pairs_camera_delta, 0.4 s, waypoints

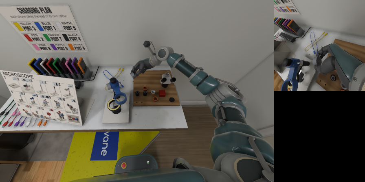R -18 -103 648, -62 75 23, -27 -48 83, 29, tips 14 25 124, 25 68 125, 6 69 125, -10 43 56, -22 42 51. Base. Head -6 55. Camera 640, -1 -58 -81

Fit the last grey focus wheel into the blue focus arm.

position x=-51 y=+35 z=-16 rotation rx=-2.0 ry=-13.6 rz=+9.0 grip=-15 thumb thumb_x=+3 thumb_y=+25 thumb_z=-8 index index_x=-3 index_y=-13 index_z=-4 middle middle_x=+0 middle_y=-12 middle_z=-5 ring ring_x=+0 ring_y=+0 ring_z=+0 little little_x=+0 little_y=+0 little_z=+0 | base forward=+0 left=+0 turn_left=+0.0
